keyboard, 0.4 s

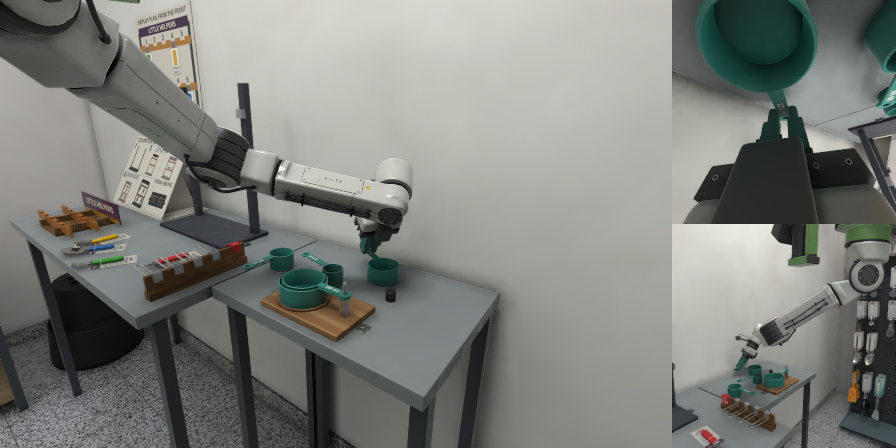R 79 336 832, -17 84 51, -95 0 -31, 15. Base. Camera 388, 0 32 95, 100 1 0

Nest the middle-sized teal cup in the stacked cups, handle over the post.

> a1 r4 x15
